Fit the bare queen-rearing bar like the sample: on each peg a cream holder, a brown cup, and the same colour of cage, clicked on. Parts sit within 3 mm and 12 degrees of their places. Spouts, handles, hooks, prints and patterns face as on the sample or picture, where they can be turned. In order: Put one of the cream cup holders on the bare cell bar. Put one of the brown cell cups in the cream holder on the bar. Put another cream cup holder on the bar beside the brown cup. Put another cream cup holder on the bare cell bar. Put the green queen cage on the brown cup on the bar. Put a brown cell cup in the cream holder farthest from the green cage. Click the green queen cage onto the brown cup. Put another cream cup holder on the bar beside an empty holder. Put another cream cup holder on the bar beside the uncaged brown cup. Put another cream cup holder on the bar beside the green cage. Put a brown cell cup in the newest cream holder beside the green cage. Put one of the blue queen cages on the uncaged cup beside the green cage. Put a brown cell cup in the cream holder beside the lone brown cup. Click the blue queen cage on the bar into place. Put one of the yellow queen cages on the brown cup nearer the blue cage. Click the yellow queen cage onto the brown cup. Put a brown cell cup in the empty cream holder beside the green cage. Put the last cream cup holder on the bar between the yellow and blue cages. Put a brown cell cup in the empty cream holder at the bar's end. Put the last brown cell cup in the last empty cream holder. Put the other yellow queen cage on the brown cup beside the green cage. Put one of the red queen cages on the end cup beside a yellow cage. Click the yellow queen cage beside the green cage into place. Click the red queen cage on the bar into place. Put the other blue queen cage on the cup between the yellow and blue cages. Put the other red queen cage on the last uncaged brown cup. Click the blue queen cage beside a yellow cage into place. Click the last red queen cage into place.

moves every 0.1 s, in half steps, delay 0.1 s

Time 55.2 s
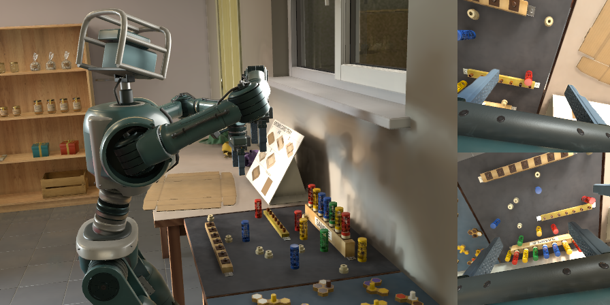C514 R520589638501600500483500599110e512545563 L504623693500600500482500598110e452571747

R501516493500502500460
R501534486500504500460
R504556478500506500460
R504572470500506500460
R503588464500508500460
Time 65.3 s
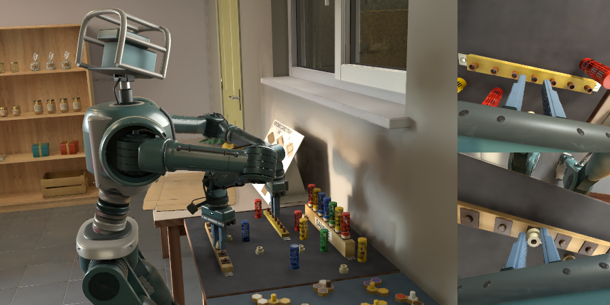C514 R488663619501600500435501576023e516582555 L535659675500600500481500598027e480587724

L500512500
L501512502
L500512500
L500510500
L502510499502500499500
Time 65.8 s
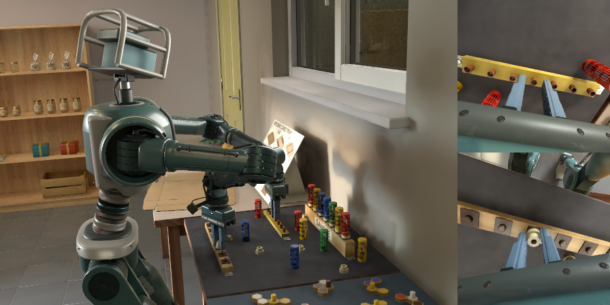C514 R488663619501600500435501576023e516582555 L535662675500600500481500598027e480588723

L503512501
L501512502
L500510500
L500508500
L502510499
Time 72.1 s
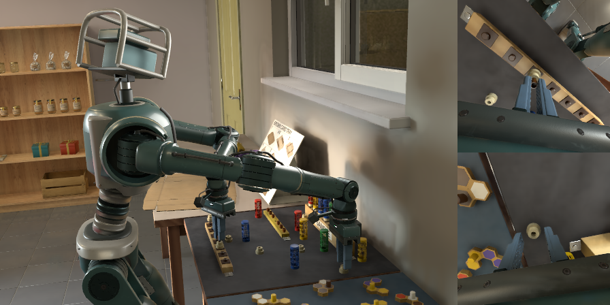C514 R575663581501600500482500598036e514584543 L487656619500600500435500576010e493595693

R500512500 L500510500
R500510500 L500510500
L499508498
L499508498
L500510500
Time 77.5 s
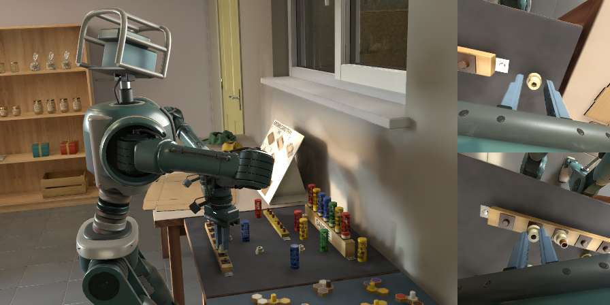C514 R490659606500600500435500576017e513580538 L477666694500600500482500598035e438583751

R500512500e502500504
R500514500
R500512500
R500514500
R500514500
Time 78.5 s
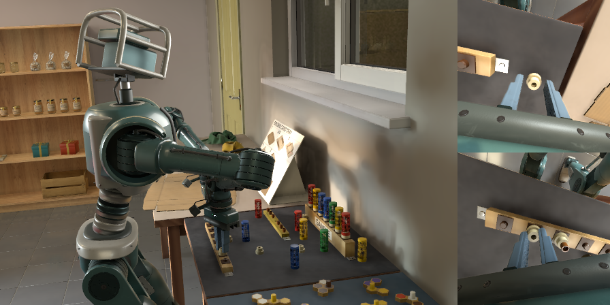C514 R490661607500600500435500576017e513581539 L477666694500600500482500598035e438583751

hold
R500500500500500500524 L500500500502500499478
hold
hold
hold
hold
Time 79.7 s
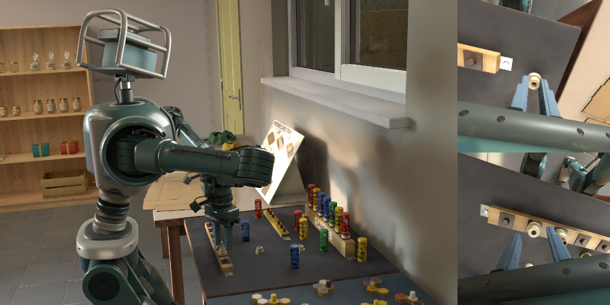C514 R491657607500600500435500576041e513578538 L477662692500600500479500598017e438582751

R582470512500516500500 L503456444500468500500
R599480515499518498500 L503458442500466500500
R602486513499520498500 L502464449500470500500
R601486514500520500500 L504474457500474500500e550494480
R603488514500520500500 L501488461498476501500e546500475
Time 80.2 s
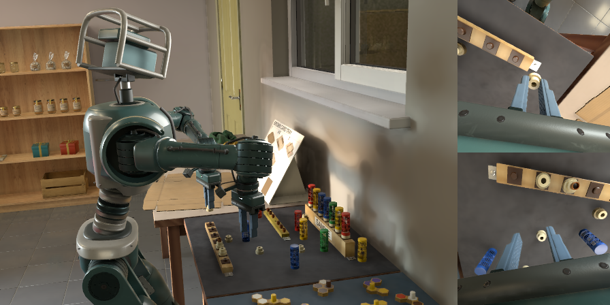C514 R513649610500600500447500585041e513573537 L477650678501600501453500588017e451583747

R604488516499520498500 L502506462500478500500
R602488515499520498500 L502524465500480500500
R602488515500520500500 L501534472500484500500
R605488513500520500500 L500534484498490501500
R602488513499518498500 L500524496
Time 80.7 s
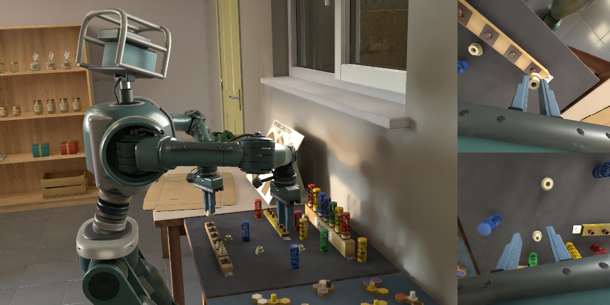C514 R541645614499600500464500593041e515573545 L478653669500600501436499577017e462587740

R598490513499518498500 L500510500
R589500513499518498500
R571518509499514498500 L500500500
R549532507501510497500
R527534504
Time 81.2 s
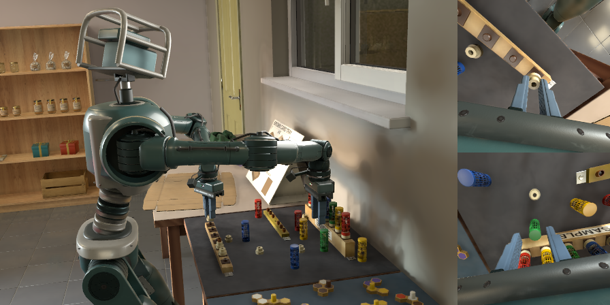C514 R565644617499600500480500598041e517576560 L478656668500600500435500576017e462589740

R510524501
R502512499
hold
hold
R500502500
R500506500 L501502502
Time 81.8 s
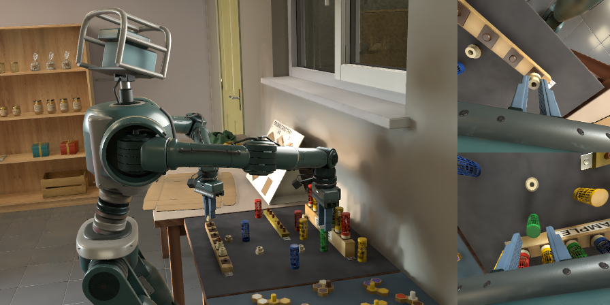C514 R568649618500600500482500598041e517580564 L478656668500600500435500576017e462589740

R497508499 L501504502
R497510499 L499506503
R497510499
R498510501 L500504500
R498510501 L500504500
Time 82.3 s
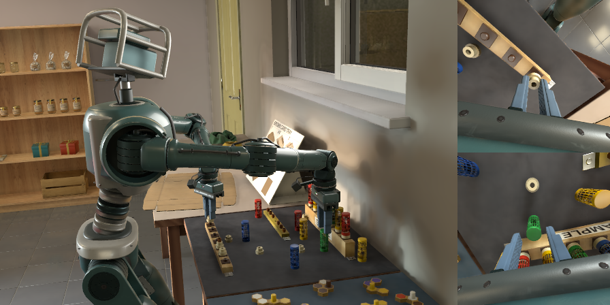C514 R568651617500600500482500598041e517581564 L478657668500600500435500576017e461589740

R500510500 L500506500
R500508500 L500506500
R500508500 L500506500
R500510500 L500508500
R500510500 L500510500
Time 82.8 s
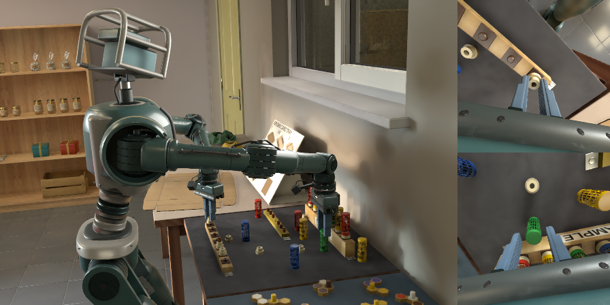C514 R568654617500600500482500598041e517582564 L478659668500600500435500576017e461590740

R500508500 L500512500
L500512500
L500512500
L501512502
L501512502
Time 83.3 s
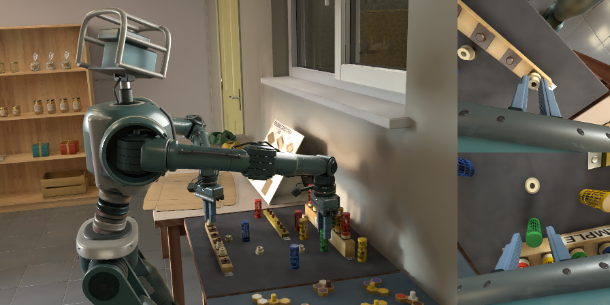C514 R568655617500600500482500598041e517583564 L478660668500600500435500576017e461591740

hold
L501514502
hold
hold
L500500500
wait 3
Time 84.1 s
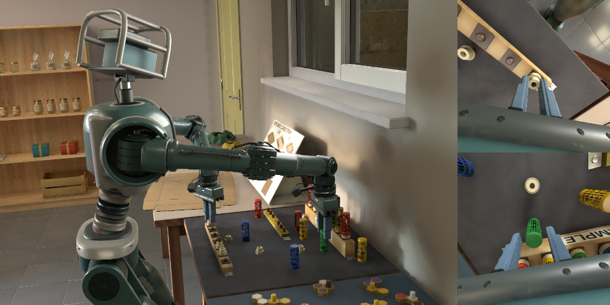C514 R568655617500600500482500598041e517583564 L478660668500600500435500576017e461591740

R500500500498500501480 L500500500500500500510
hold
hold
hold
R500494500 L503494501
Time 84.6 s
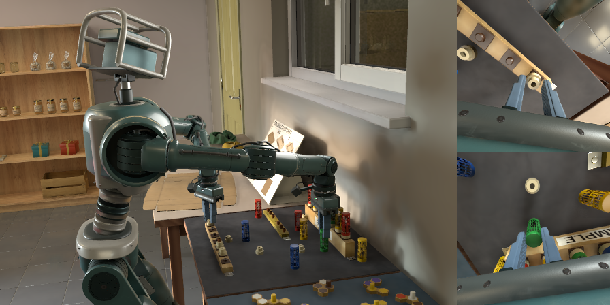C514 R568655618500600499482500598024e517583565 L478660668500600500435500576027e461591740

R496480500 L503478501
R484460500501500497497 L510464506502502499500
R462444502502500499497 L528458519502508499500
R446438502500500500497 L554460532500516500500
R442438502498500501497 L575472546500522500500
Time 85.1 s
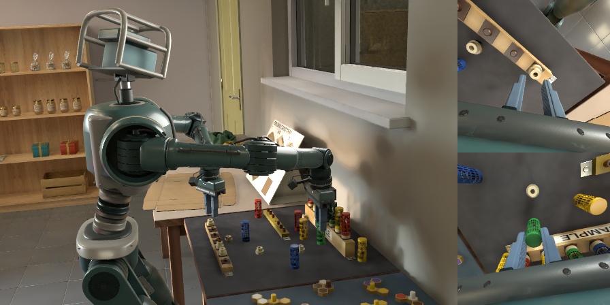C514 R564648618501600500482500598024e517578560 L481654670500600501437500578027e461587741

R442450502 L586484553500524500500
R436470500 L591490558500526500500e497478504
R428488501 L591494558500526500500e504480500
R412494502501500502500 L592494557500526500500
R402494503 L590494556502526499500
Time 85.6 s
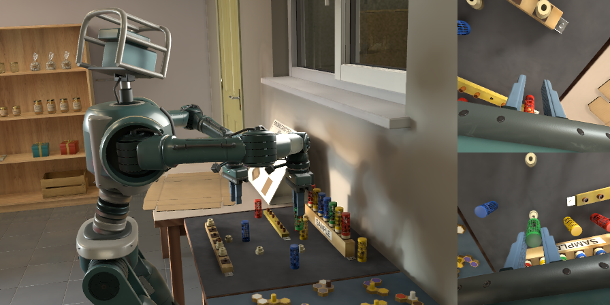C514 R546637618501600499482501598024e516571550 L503649684500600500456500590027e459581743

R396494502 L590494556502526499500
R394496503 L586500553502526499500
R394498503e498490492 L573512547499522498500
R394496503e499488503 L555530534499516498500
R394496503e502490508 L531550520502510499500e517516486
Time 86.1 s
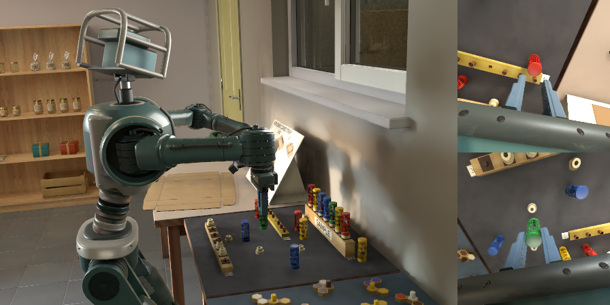C514 R519636619501600500482501598024e515568544 L526649699500600500477500597027e465580740

R394498503 L511556508
R401500502 L503544501
R412512502499500503500 L498530501
R439532501
R466544500 L500504500
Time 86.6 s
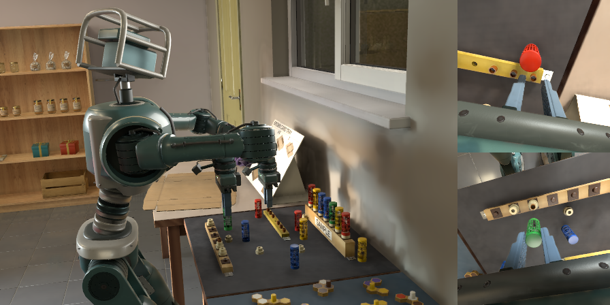C514 R492636619501600499482501598024e516568549 L530660701500600500482500598027e467585737

R486538499
R496524500
R500512500
R501506502
hold
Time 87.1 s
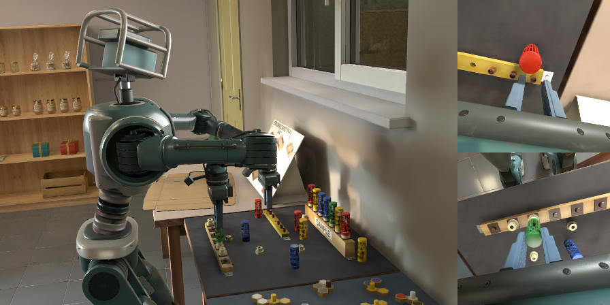C514 R488645619500600499482501598024e517573552 L530660701500600500481500598027e467585737

hold
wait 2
R499500498 L500504500
R498502496 L500508500
R499504498 L499510498
R499506498 L499510498
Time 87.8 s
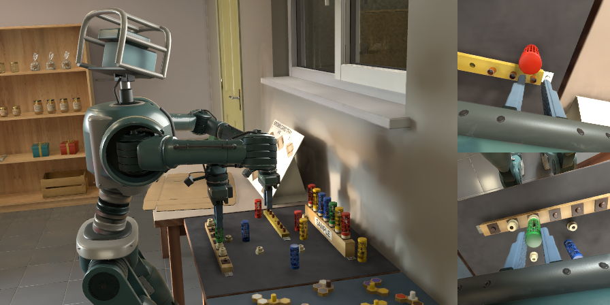C514 R488645619500600499482501598024e516573552 L530661701500600500481500598027e467585737

R500506500 L500510500
R500508500 L500510500
R500508500 L500510500498500501500
R500508500 L499508498
R500508500 L499504498
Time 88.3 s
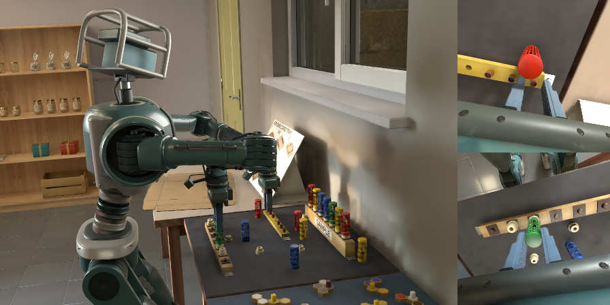C514 R488647619500600499482501598024e517574552 L530664701500600500481500598027e468587736

R500506500
R500504500
hold
hold
R500502500500500500506 L501500502500500500481
hold
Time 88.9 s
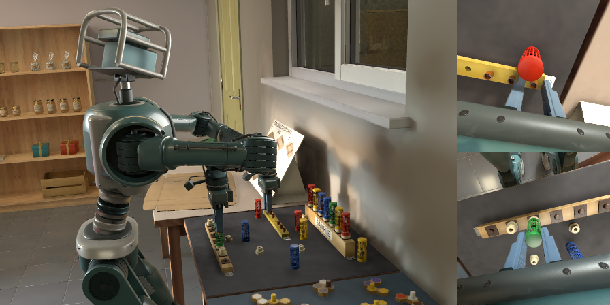C514 R488648619500600499482501598024e517575552 L530664701500600500481500598027e468587736

hold
hold
hold
hold
R500496500
R500484500
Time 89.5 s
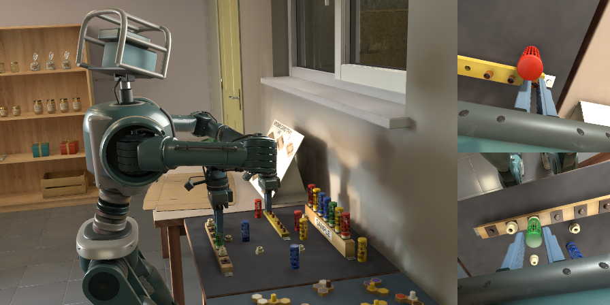C514 R488648619500600499482501598030e516575552 L530664701500600500481500598010e468587736

R502474499
R502472499502500499500
R502478499
R503488501
hold
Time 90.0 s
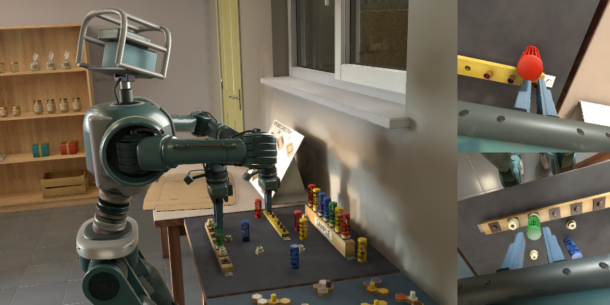C514 R488643619500600500482500598030e516572551 L530664701500600500481500598010e468587736

hold
hold
R500500500501500502482
hold
R500500500500500500500
hold
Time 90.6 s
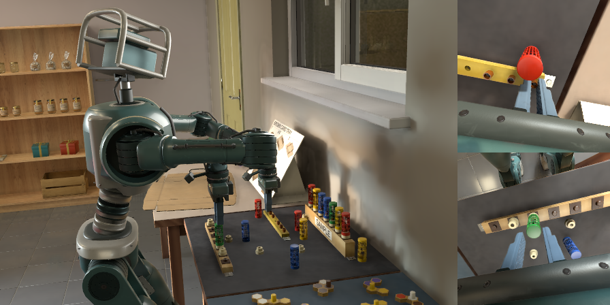C514 R488642619500600500482500598030e516572550 L530664701500600500481500598010e468587736

hold
hold
hold
hold
R500504500
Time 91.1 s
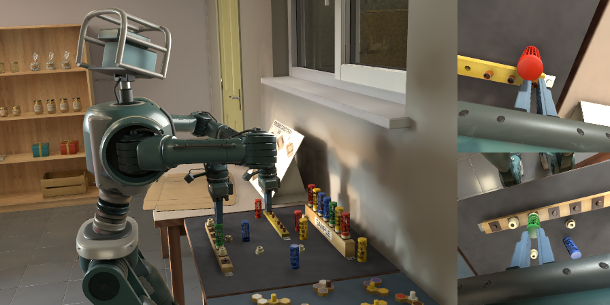C514 R488642619500600500482500598012e516572550 L530664701500600500481500598010e468587736

R497516499
R497524499e501508506
R500522500
R500526500
R500528500
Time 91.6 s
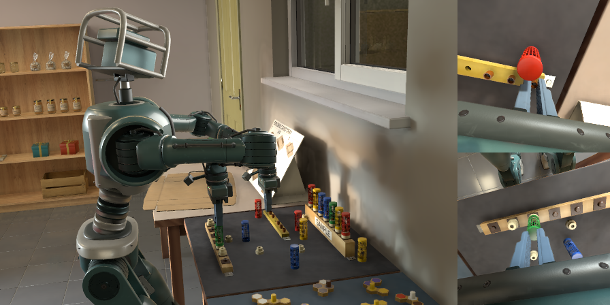C514 R488644619501600500482500598012e516572551 L530664701500600500481500598010e468587736

R500532500
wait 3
R503502501501500502523 L500484500500500500500
R509474500 L500464500
R531458499 L497440499
R552462499 L494430497500498500500
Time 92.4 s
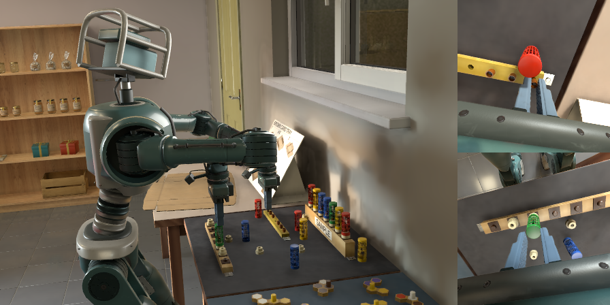C514 R489642619500600500481500598027e516571551 L530661701500600500481500598010e467586737

R571490500 L485434490500496500500
R580516500 L472448481500492500500e488474511
R588528498 L459468475500488500500e483480514
R592532498 L445486466500484500500e479488516
R595534499 L429500457498480501500
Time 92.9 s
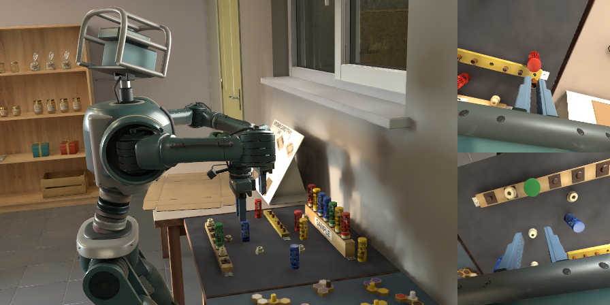C514 R507641619499600500482500598035e515570545 L524645697501600500476500597010e463579741

R597532498 L419500448498476501500
R597534498 L411502446501474502500
R592534498 L411502446501474502500
R590540499e504520525 L410502444498474501500
R584544500e505520529 L413502445498476501500
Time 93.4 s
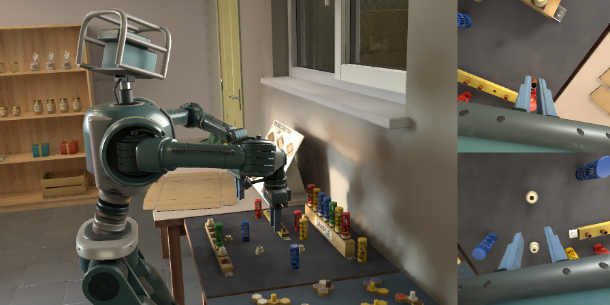C514 R533649618499600500481499598035e516576547 L502645684501600500456500590010e458580744

R568546499 L411502446499476503500
R550542500 L418506449501476502500e516512491
R528534501 L434520458500480500500e517516486
R512526501 L455536472498486501500
R503516501 L476538486
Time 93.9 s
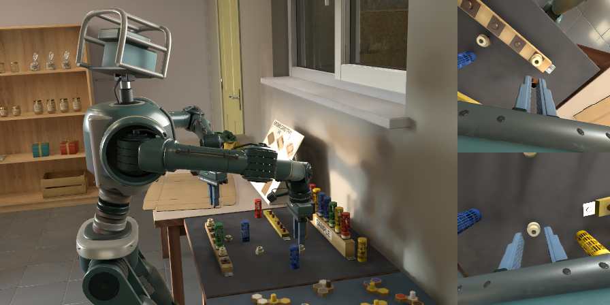C514 R549659618499600501482499598035e516582554 L482647671501600500439500579010e461583742

L491528496500498500500
L499516498
hold
hold
hold
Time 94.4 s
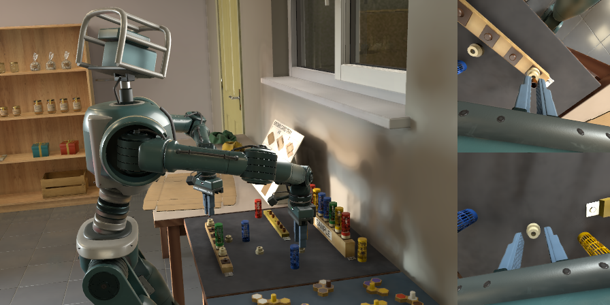C514 R550662618500600501482499598035e516583554 L478654668501600500435500576010e461587740

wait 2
R500504500 L501504502
R502508499 L501508502
R500510500 L500510500
R500510500497500499500 L502510499
R500510500 L500510500
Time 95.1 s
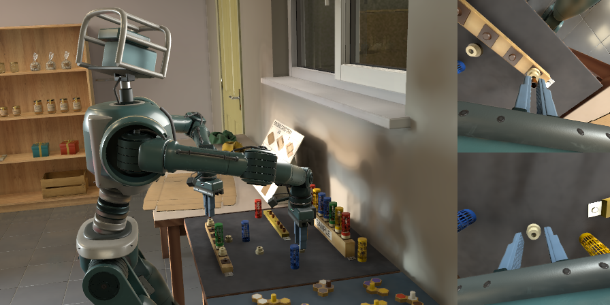C514 R550664618500600500482499598035e516584555 L478655668501600500435500576010e461588740

R500510500 L500510500
L500510500
L500510500
L500508500
L500508500
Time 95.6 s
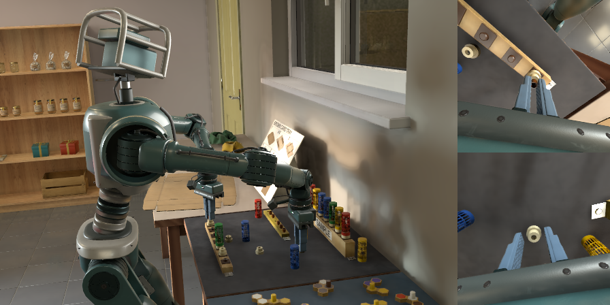C514 R550665618500600499482501598035e516584556 L478658668501600500435500576010e461589740

L500508500
L500508500
L500510500
hold
hold
L500500500
